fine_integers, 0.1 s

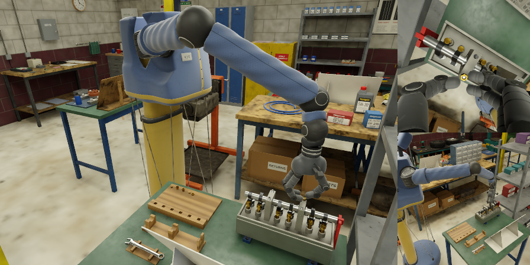R 928 -303 176, 1 0 -100, -79 -62 -1, 12, tips 0 -18 159, 15 17 160, -15 16 159. Camera 1124 -1098 763, -59 70 -41, 77 64 -2
92837,-30283,17614,-28225,13697,-78,1233,0,-1803,15867,1517,1739,16015,-1517,1622,15948

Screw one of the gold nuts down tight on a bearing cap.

92667,-30560,17656,-30601,6838,-28,584,0,-1354,15867,1517,1338,16015,-1517,1271,16048
